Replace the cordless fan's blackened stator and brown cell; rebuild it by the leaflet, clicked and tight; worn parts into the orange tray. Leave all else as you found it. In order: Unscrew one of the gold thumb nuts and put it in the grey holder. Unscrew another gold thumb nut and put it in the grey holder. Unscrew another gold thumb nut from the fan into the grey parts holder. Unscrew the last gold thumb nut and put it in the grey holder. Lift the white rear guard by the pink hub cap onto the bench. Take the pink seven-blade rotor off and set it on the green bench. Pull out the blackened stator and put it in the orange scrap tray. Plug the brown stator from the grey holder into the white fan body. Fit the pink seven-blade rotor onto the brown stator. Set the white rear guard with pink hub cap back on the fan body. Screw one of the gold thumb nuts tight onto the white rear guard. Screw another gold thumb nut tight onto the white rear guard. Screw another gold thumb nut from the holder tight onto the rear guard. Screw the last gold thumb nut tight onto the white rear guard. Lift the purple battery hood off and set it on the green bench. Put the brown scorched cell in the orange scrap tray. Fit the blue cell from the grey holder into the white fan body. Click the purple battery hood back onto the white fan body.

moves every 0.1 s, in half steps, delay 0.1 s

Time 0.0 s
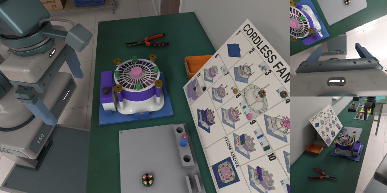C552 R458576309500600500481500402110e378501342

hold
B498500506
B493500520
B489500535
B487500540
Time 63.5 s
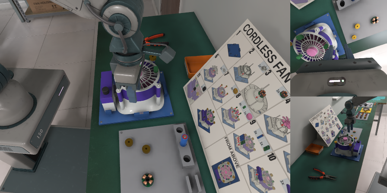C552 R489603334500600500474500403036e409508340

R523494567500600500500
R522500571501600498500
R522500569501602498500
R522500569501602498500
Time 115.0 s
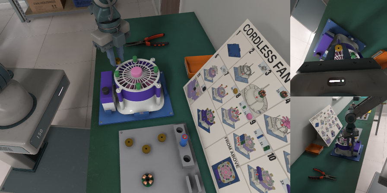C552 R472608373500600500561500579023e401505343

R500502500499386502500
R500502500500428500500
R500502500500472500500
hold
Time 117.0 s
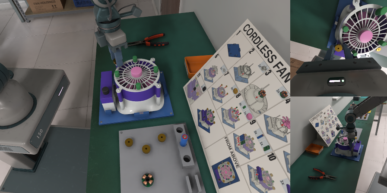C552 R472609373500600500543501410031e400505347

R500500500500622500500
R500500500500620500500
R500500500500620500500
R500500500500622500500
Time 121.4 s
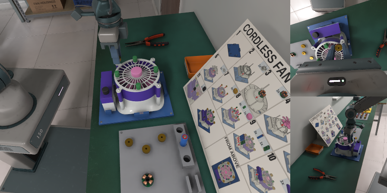C552 R474602367500600500507500600024e399505341

R540500393499558502500
R540500393500558500500
R542502392500558500500
R540506393498558499500
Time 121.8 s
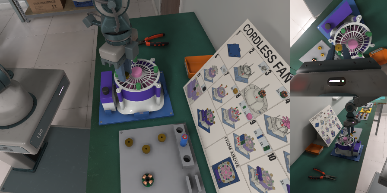C552 R483601345500600501548499588024e402506336

R536530403498558499500
R532558416498560499500
R530578428498558499500
R525588435498558499500
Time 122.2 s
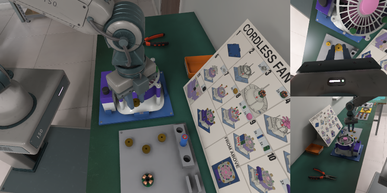C552 R490610325500600501581500559023e410510328

R522594444498558499500
R519594452498554499500
R512580470499542497500
R504562489501528498500
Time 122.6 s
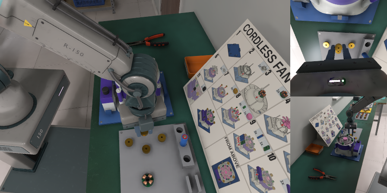C552 R495629314499600500598501522024e423518322

R498540499
R499526502500504500500
R500512500
hold
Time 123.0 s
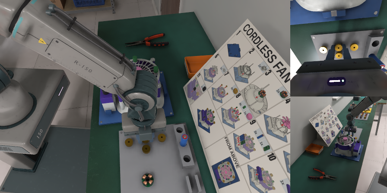C552 R495636314500600500599500513024e427521321

hold
R500508500500500500512
hold
hold
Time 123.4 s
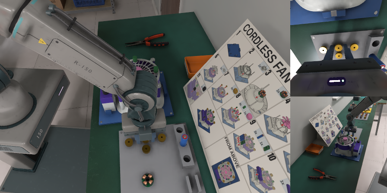C552 R495637314500600501599500513035e427522321

hold
R499484502500510500500
R499452504500532500500
R499424515500558500512
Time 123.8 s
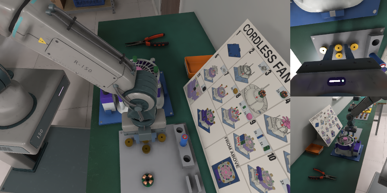C552 R495635314500600501600500507036e427521321

R496412530500582500500
R495412545500598500500
R493414555500604500500
R494420559500604500500
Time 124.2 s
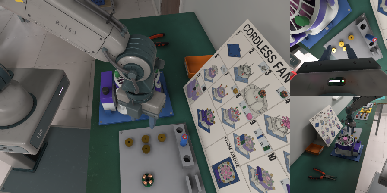C552 R494617321500600500585500448048e420514330

R492428565500604500500
R491444573500604500500
R491464581500604500500
R490480590502604501500
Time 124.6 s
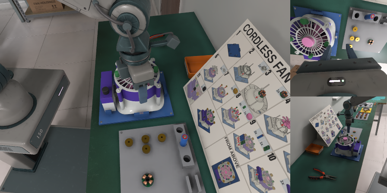C552 R492603335500600500526500403048e412509340

R488492595502604501500
R489498592500596500500
R491500581500582500500
R492500554501558498500
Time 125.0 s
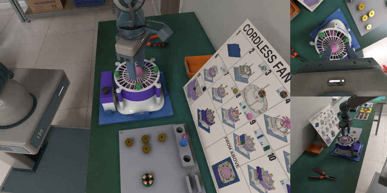C552 R490602355500600500456500410048e409508347

R496500524503528499500
R501500504502508501500
hold
R500500500
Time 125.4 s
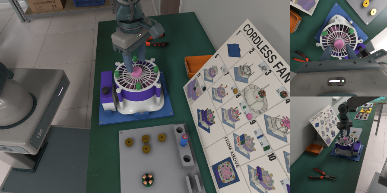C552 R489602360500600500439500421048e408508350

R498508499
R498522499
R500534500
R502536501
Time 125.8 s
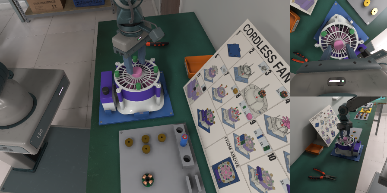C552 R489605360500600501439500421048e409508350

R500528500
R500514500
hold
R500500500498500499500
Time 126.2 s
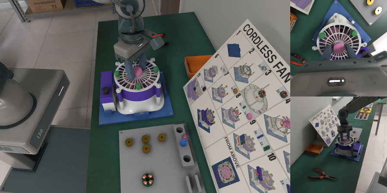C552 R489609360500600501439500421048e411509350

R500500500498500499460
R500500500500500500460
R500500500500500500465
R500500500500500500500
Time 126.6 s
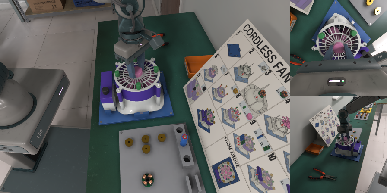C552 R489609360500600500439500421035e411509350

hold
hold
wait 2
R500482500
R498468506
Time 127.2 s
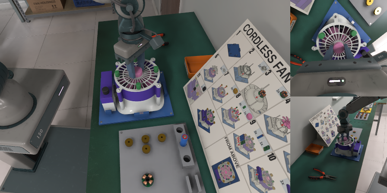C552 R489609360500600500439500421035e411509350

R486462529
R471468558
R456480582
R449496599
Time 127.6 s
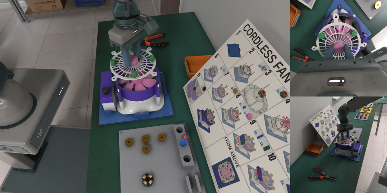C552 R485602368500600500439500421035e407507351

R447504604
R447506604
R445514602
R449528597
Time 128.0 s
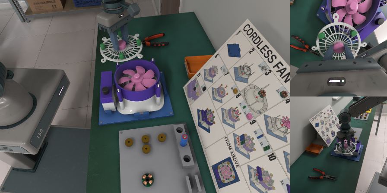C552 R473603389500600499439499421035e401506355

R460560579
R471588558
R480604540
R486606529
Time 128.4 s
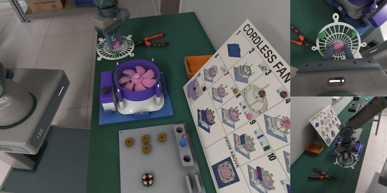C552 R465617405499600499439499421035e404508362

R492590516
R497568508
R499544502
R500528500
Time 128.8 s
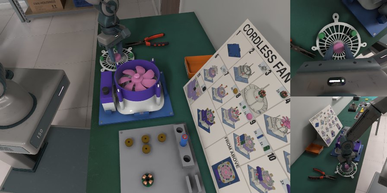C552 R463635408499600500439499421035e414513369

R499512497
R501504498
hold
R500502500
hold
R500500500
R500500500500500500513
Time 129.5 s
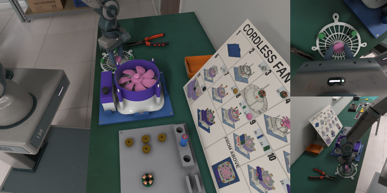C552 R463637408500600500439500421035e415514370

hold
hold
hold
R500494500
R501468496500494500500
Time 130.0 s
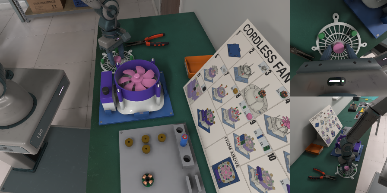C552 R463637408500600500439500421048e415514370

R503438491500488500486
R512422470500478500500
R524420451500470500500
R533422437500466500500
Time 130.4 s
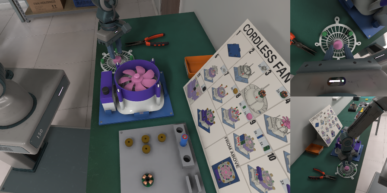C552 R464626405500600500447500415034e410511365

R534426433500464500500
R538434428499464502500
R540442423499464502500
R544460416500464500500
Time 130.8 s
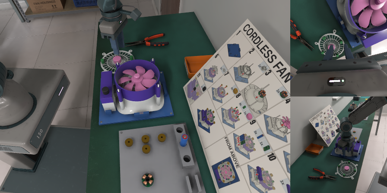C552 R472611391500600500470500405034e404507356

R544478410500464500500
R548492406500466500500
R546498410497466501500
R540500421498470499500
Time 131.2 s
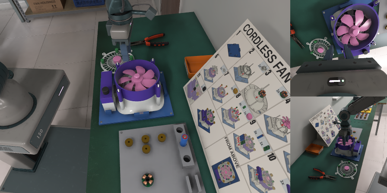C552 R482605373500600501496501400034e405507351

R535500436500476500500
R520500462500486500500
R507500487
hold
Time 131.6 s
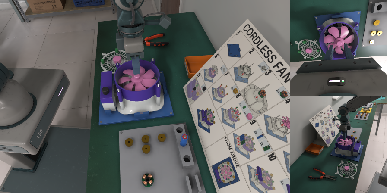C552 R489605360499600501513501401034e410508347

hold
R500518500
R499538502
R499548502
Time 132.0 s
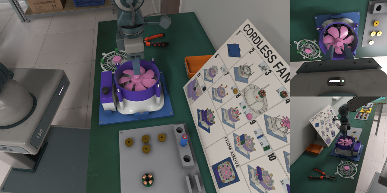C552 R489606360500600500514500401034e410508347

R500544500
R498526499
hold
hold
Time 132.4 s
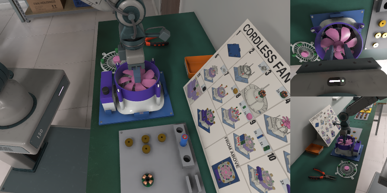C552 R489615360500600500513500401034e414510347

R500500500500500500466
hold
hold
hold
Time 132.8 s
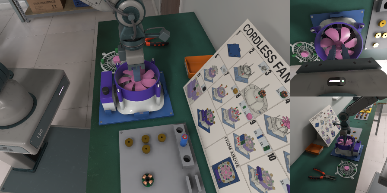C552 R489614360500600500513500401018e414510347

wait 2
R500478500
R500452500
R499424502
R502412507
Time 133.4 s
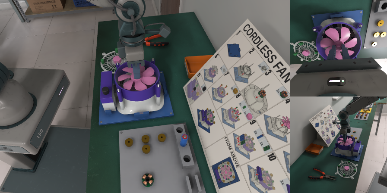C552 R489610360500600500513500401018e412509347

R513426536
R525454568
R533484592
R536498602
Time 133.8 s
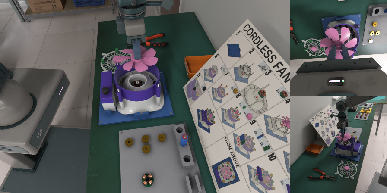C552 R491595367500600500513500401018e409508349

R537504606
R538510604
R535526599
R532546590499500497500
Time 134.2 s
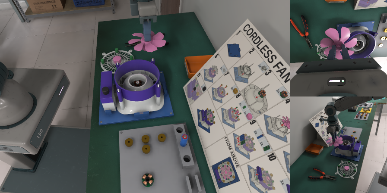C552 R499595389499600500513500401018e420514357

R525570572
R519588555
R515598541
R513598534
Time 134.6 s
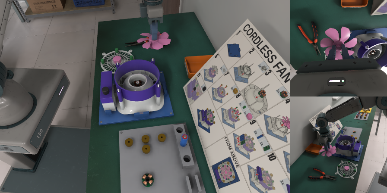C552 R504609405500600499513499401018e430522365

R508580520
R504558508
R500538500
R500526500
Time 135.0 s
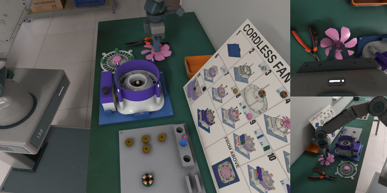C552 R506626410500600500513500401018e437529370

hold
hold
hold
R501500498500500500516
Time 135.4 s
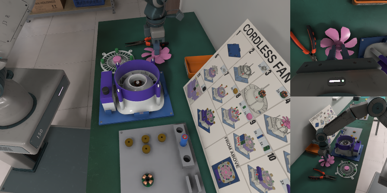C552 R506629410500600500513500401018e438530370

hold
hold
R498500499
R498494499
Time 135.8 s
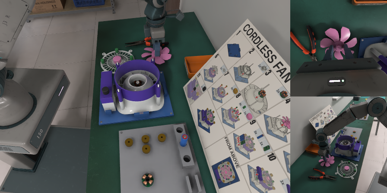C552 R506629410500600500513500401034e438530370

R499468497
R497438490500500500492
R487424466
R477428439
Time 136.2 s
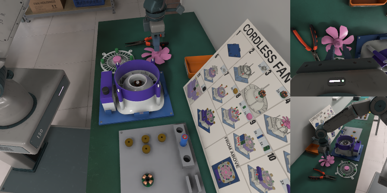C552 R505621408500600500513500401026e436528369

R472434422
R470442417
R468456410499500502500
R466470403
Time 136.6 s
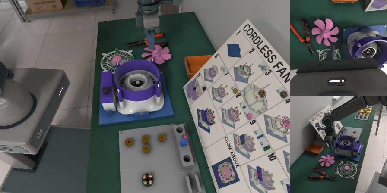C552 R499608392501600500513500401026e425517360

R467486401
R465496401
R465506401
R467514408
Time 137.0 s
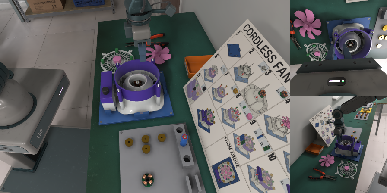C552 R492605371500600500513500401026e415511351

R478534437
R491548471
R499538491
hold
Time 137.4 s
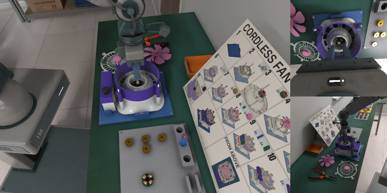C552 R489613360500600500513500401026e413509347

hold
hold
R500514500
R500528500
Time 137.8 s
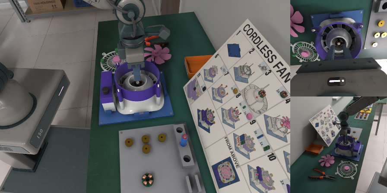C552 R489613360500600500513500401026e413510347

R500536500
R500532500
R498518499
hold
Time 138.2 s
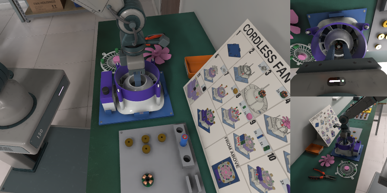C552 R489620360500600500513500401026e416511347

R500500500
hold
hold
hold
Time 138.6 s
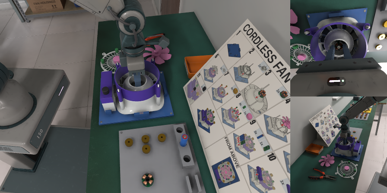C552 R488620360500600500513500401026e417511347

hold
R501500498502500501506
hold
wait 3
R500504500
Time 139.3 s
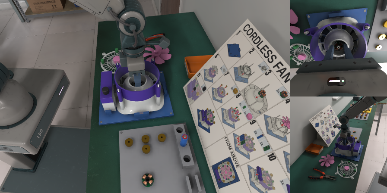C552 R489620360500600500513500401032e417511347

R500508500
R500512500
R500512500
R500510500
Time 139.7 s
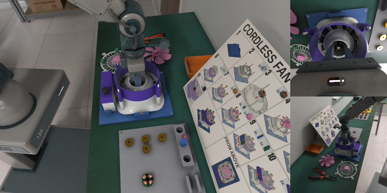C552 R489622360500600500513500401032e418512347

R498508499
hold
R500502500
hold
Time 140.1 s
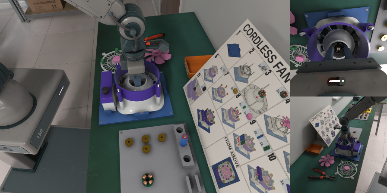C552 R488624360500600500513500401032e418512347

hold
R500500500500500500468
hold
hold
hold
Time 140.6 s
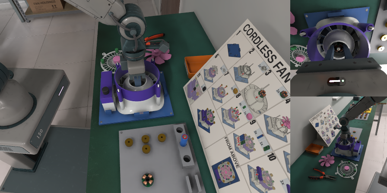C552 R489624360500600500513500401029e419512347

R500502500
R500508500
R500516500
R500522500
R500530500
R500530500499500508500
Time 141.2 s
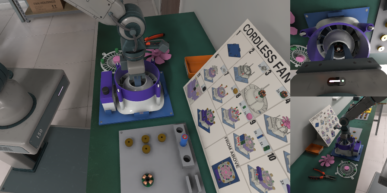C552 R489624360500600500513500401029e419512347

R498526499497500514500
R498524499498500512500
hold
hold
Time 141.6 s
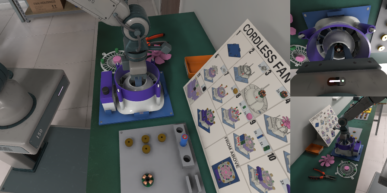C552 R489624360495600500513500401029e421514347

R498510499
R498496499
R498480499
R498468499
